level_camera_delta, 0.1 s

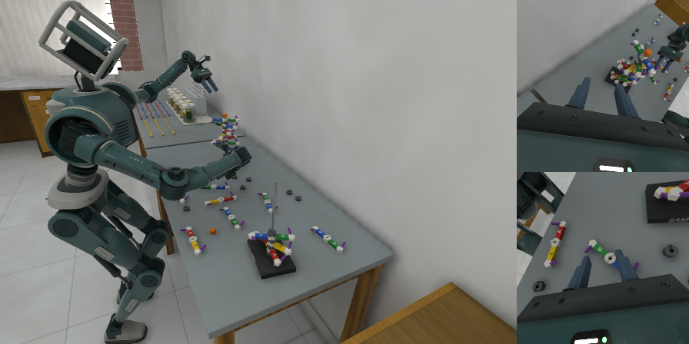R -166 580 1048, -58 70 42, 59 0 81, 44. L -230 297 1494, 63 70 -34, -48 0 -88, 44. Base. Camera 1429, 2 46 89, 100 -4 0

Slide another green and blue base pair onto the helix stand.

R495515517500498500500 L500500500 B500500500
